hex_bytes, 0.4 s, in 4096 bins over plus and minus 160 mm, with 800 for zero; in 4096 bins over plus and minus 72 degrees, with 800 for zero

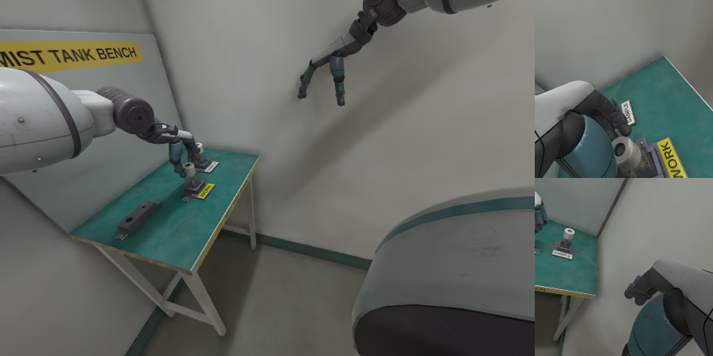R 176 147 634, 0 100 0, -75 0 66, 119, tips 21 -14 152, 30 130 154, 6 130 155. L -273 343 509, 0 100 0, -15 0 -99, 49, tips 22 -23 153, 34 -93 155, 9 -93 154. Base. Camera 1251, 0 61 79, 100 0 0

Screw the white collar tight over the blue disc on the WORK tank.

8008008008008008000008008008008008008008008008008027EE80D8007FE4CE959800800800800800800800800800800800800
